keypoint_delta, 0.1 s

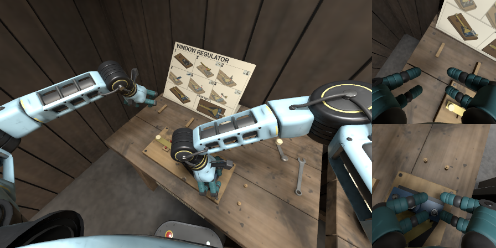R 103 504 161, 48 87 -12, -22 -1 -97, 17, tips 19 -17 109, 19 17 109, -19 17 109, -19 -17 109. L -178 424 468, 12 87 48, 99 -8 -11, 40, tips 19 28 112, 19 -28 112, -19 -28 112, -19 28 112. Base. Camera 1369, 0 77 63, 100 0 0

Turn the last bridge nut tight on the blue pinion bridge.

R499491500502501505500501496t500500500i500500500m500500500r500500500 L500500500495500500504500500t500501500i500500500m500499500r500500500 B500500500
